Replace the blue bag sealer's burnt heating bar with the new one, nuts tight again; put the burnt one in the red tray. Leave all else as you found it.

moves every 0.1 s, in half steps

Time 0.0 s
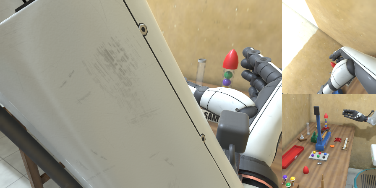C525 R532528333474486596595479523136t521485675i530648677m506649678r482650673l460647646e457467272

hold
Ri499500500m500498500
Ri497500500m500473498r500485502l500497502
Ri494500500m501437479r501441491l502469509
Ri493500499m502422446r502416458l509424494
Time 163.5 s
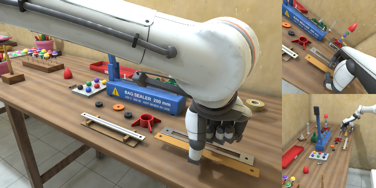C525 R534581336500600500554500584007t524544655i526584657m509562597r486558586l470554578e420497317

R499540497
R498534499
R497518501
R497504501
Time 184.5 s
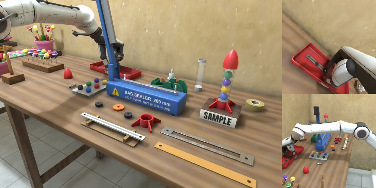C525 R465580500516598487564500577011t520543677i523589678m509562593r486558583l470554577e395512385

Ri502501500
Ri502502500
hold
R501496498i502501500
R501480498
R500462496
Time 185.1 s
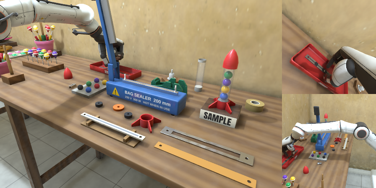C525 R465578500516598487564500577012t520543677i526590678m509562593r486558583l470554577e395512385

R497438488i502500500
R491428476
R482446451498498499500
R471476426i502500500
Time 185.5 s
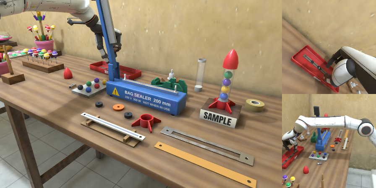C525 R462566493517598487563500577012t520543677i528590678m509562593r486558583l470554577e393505380

R466492409500498500500
R463496401500498500500
R464498399498498499500
R463500396
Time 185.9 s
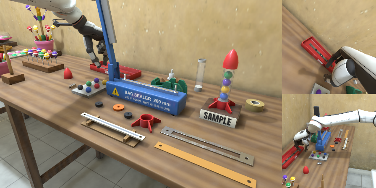C525 R454565472519597488562498578011t520543677i530590678m509562593r486558583l470554577e385490359

R465498395497498501500
R469498392497498501500
R474498390496498500500
R480498391
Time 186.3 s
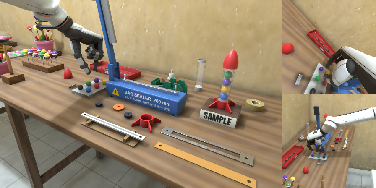C525 R448565448520597488561498580012t520543677i530590678m509562593r486558583l470554577e376482338

R491498391496498500500
R500498391
R509498390497498501500
R518498390497498501500
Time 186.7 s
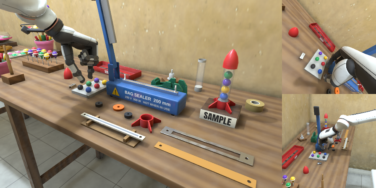C525 R448565425520597488559498581012t520543677i530590678m509562593r486558583l470554577e366481320

R527498394496498500500
R534498397496498500500
R544498399
R552498401496498500500
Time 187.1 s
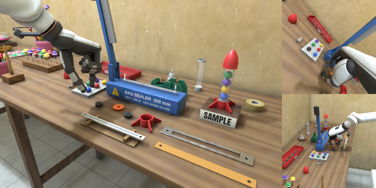C525 R456565403520597487558499582012t520543677i530590678m509562593r486558583l470554577e356482310

R556498402
R557498405498498499500
R559498406
R559500406496500498500
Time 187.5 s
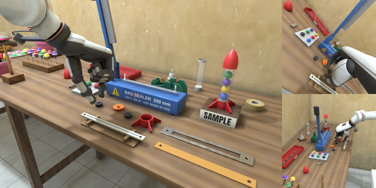C525 R468565382521597487556499583012t520543677i530590678m509562593r486558583l470554577e350483313

R554502412496498498500
R547506422496498498500
R536516444
R520528469
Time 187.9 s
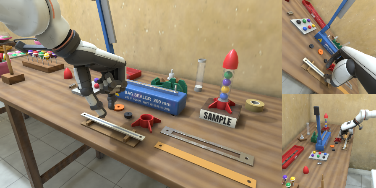C525 R477568367521597487555499583012t520543677i530590678m509562593r486558583l470554577e351482318

R507524490
hold
R500502500
hold
hold
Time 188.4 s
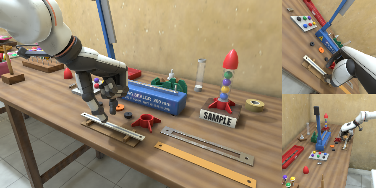C525 R477570367522597486555500583011t520543677i530590678m509562593r486558583l470554577e353482319

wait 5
R499500502
hold
hold
Rt501496500i499500500m500500504r500500503l500500503
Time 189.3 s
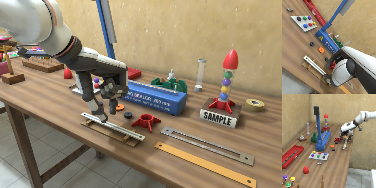C525 R477570367522597486555500583012t520543677i530590678m509562593r486558583l470554577e353482319

Rt501491500i494509500m499500513r499499510l500502507
Rm500499511
Rm500500508l500501504
Ri496502500l500500502
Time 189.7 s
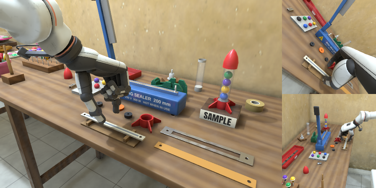C525 R477570367522597486555500583024t521535676i524599678m509561605r486557593l469555584e353482319

R500506500
R500516500
R500526500
R500528500
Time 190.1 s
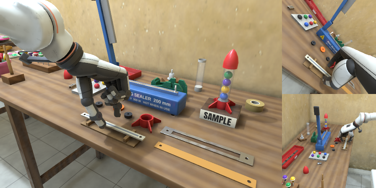C525 R477575367522597486555500583025t521534676i521599678m509562605r486557593l469555585e354482319

R497528501
R499524502
R500516500
hold
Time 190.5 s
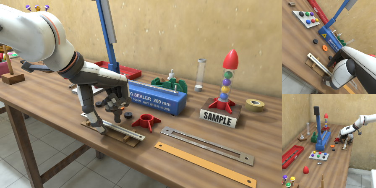C525 R477579367522597486555500583025t521534676i521599678m509562605r486557593l469555585e355482319

hold
Rt501501500
Rt501505500i500495500
hold
Rt500504500i500495500
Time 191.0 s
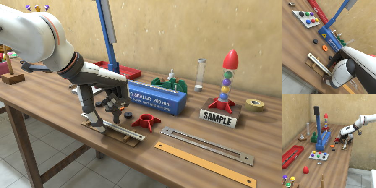C525 R477579367522597486555500583018t522539676i521595678m509562605r486557593l469555585e355482319

Rt500504500i500495500
Ri500495500
Rt500504500i500495500
Rt499504500i500495500
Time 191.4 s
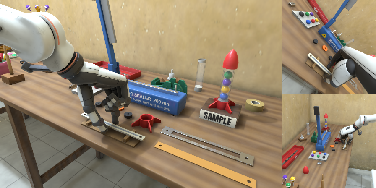C525 R477579367522597486555500583012t522543676i522590678m509562605r486557593l469555585e355482319

Ri500495500
Rt500504500i501495500
Rt500504500i500494500
Rt500504500i500495500
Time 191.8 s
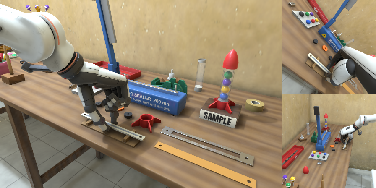C525 R477579367522597486555500583004t521547677i522583678m509562606r486557593l469555585e355482319

Rt500504500i500495500
Rt500501499i500498499
Rt501506498i501493497m500500498r500501498l501501498
Rt501512496i502488495m500499495r500500496l501501496
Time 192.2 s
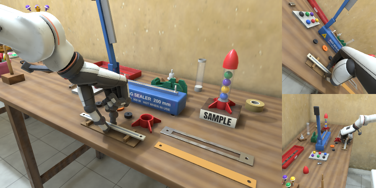C525 R477579367522597486555500583002t521548676i523581678m509562605r486557592l469556583e355482319

Rt501515496i502486495r500500496
Rm500500495r500500496l501501496
Rt502514496m500500495r500500496l501501497
Rr500501496l501501497
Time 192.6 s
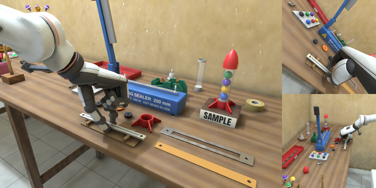C525 R477579367522597486555500583001t521549676i523581678m509562598r486557587l470557579e355482319

Rm500500496r500501496l500501497
Rm500500496r500501496l501499498
Rl502498499
Rl502498500
hold
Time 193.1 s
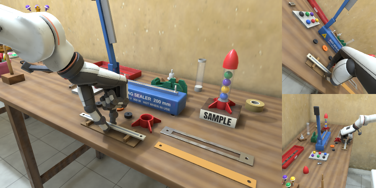C525 R477579367522597486555500583001t521549676i523581678m509562594r486558583l471555577e355482319

Rl501499501
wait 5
R500482500
R499460502
R504434506
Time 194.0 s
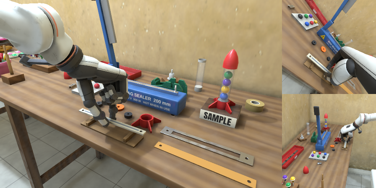C525 R477574367522597486555500583001t521549676i523581678m509562594r486558583l471555577e354482319

R510416513
R519410530
R532416547
R545432566500502500500
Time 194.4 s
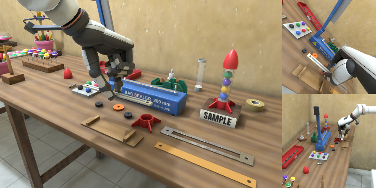C525 R482555375522596486556500583001t521549676i523581678m509562594r486558583l471555577e356481319

R554452581
R558476591500502500500
R562490593
R560498592
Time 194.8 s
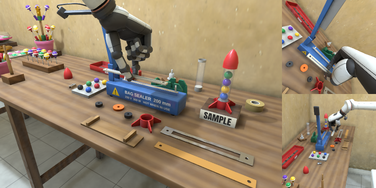C525 R495550394521597484557501582001t521549676i523581678m509562594r486558583l471555577e373481325

R560500592503502497500
R555508583
R544516568
R526526540
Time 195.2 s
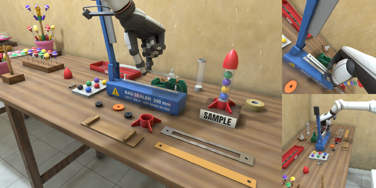C525 R506553411520597484558501582001t521549676i523581678m509562594r486558583l471555577e389484336

R511530516
R501520503
hold
R498498499501500498500
